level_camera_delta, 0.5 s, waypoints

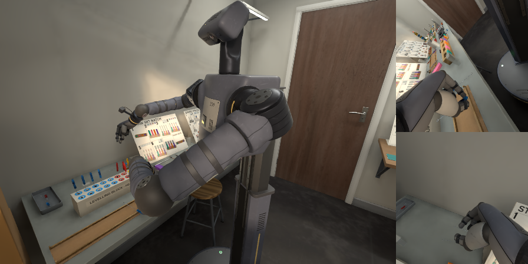R -445 380 963, -27 90 -33, -77 0 63, 5, tips 15 32 125, 15 61 125, 7 43 74, -10 40 66, -21 39 59. L -178 548 725, -13 99 11, -64 0 -77, 0, tips 15 -35 125, 16 -57 126, 6 -43 72, -10 -41 63, -22 -39 58. Base. Camera 603, 0 32 95, 100 -1 0

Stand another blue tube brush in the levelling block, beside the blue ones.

R500500500500500500501t500500500i500500500m500500500r500500500l500500500 L468420479476548539500t500498500i500503499m500500500r500500500l500500501 B500500500
